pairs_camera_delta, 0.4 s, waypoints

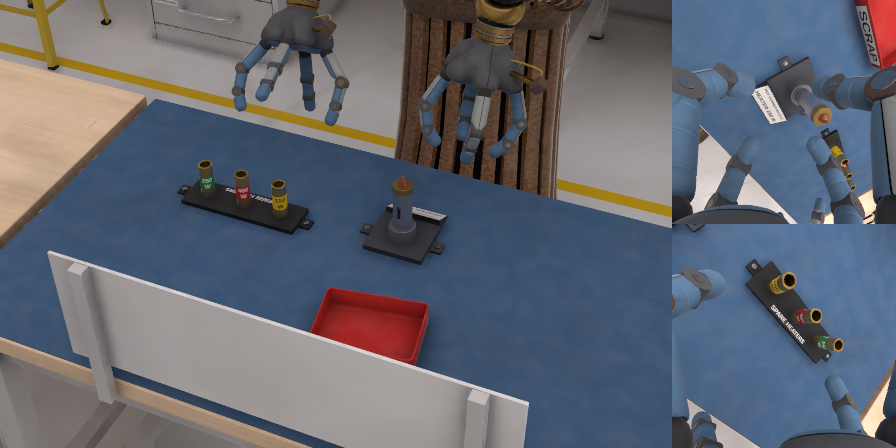R -89 -206 2004, -16 98 8, -95 -17 24, 148, tips 0 -83 179, 145 0 158, 0 85 179, -145 0 158. L 216 -137 1867, -18 88 44, -3 45 -89, 80, tips 0 49 179, 50 0 179, 0 -50 179, -50 0 179. Camera 1307, -3 -76 -65

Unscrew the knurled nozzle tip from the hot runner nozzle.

R: position x=+0 y=+1 z=+0 grip=-25 thumb thumb_x=+0 thumb_y=+8 thumb_z=+0 index index_x=+1 index_y=+0 index_z=+0 middle middle_x=+0 middle_y=-19 middle_z=+0 ring ring_x=-1 ring_y=+0 ring_z=+0 | L: position x=-79 y=+30 z=+6 rotation rx=+7.6 ry=+24.4 rz=+4.7 grip=-28 thumb thumb_x=+0 thumb_y=-13 thumb_z=+0 index index_x=-15 index_y=+0 index_z=+0 middle middle_x=+0 middle_y=+15 middle_z=+0 ring ring_x=+15 ring_y=+0 ring_z=+0
